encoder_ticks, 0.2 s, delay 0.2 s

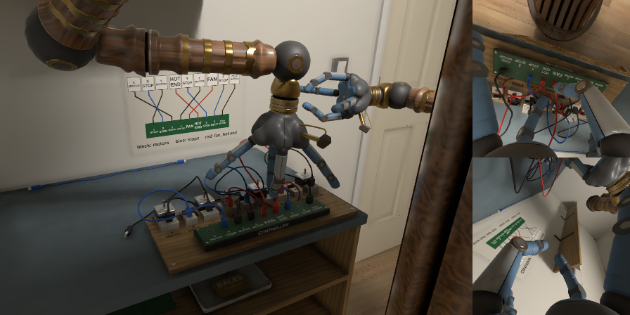R joints 99 44 -101 103 132 -63 -88, 583 -258 253, 33 94 0, 0 0 100, 24, tips 0 -22 179, 146 0 157, 0 22 179, -146 0 157. L joints 23 69 -111 125 60 -90 80, 406 -22 99, 4 6 -100, -89 45 -1, 25, tips 0 22 179, 145 0 158, 0 -23 180, -146 0 157. Torso joints 484. Base. Camera -176 386 451, 82 -44 -37, -47 -88 1
3174,2552,899,3221,3552,1333,1048,24,0,-22,179,146,0,157,0,22,179,-146,0,157,2308,2839,790,3472,2733,1022,2958,25,0,22,179,145,0,158,0,-23,180,-146,0,157,484,0,0,2048

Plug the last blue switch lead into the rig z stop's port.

3174,2552,900,3218,3552,1332,1047,24,0,-22,178,146,0,157,0,22,179,-145,0,158,2342,2840,810,3489,2753,1044,2933,23,0,22,179,146,0,158,0,-21,179,-146,0,157,484,0,0,2048
